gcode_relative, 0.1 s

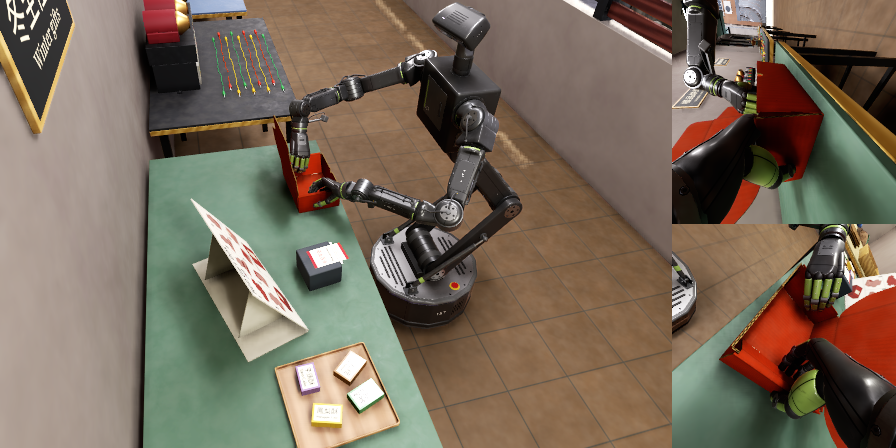R 577 -112 44, 20 -17 -97, -2 98 -17, 32, tips 16 25 123, 21 72 125, 4 71 124, -12 69 122, -28 71 109. L 560 107 37, 75 -11 -65, 4 99 -12, 14, tips 14 -31 125, 21 -60 125, 4 -60 124, -12 -59 122, -27 -60 109. Base. Camera 867 1430 1198, -20 -70 -68, -97 25 3

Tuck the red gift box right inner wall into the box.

T1 G91 G1 X0.0 Y0.0 Z0.0 A0.0 B0.0 C0.0 S13.5
T1 M100 (thumb) 0.1 2.0 -1.1
T1 M100 (index) -0.9 -1.0 -0.1
T1 M100 (middle) 0.0 -1.1 -0.5
T1 M100 (ring) 0.0 -1.2 0.0
T1 M100 (little) 0.0 -1.1 0.0
T2 G91 G1 X0.0 Y0.0 Z0.0 A0.0 B0.0 C0.0 S11.8
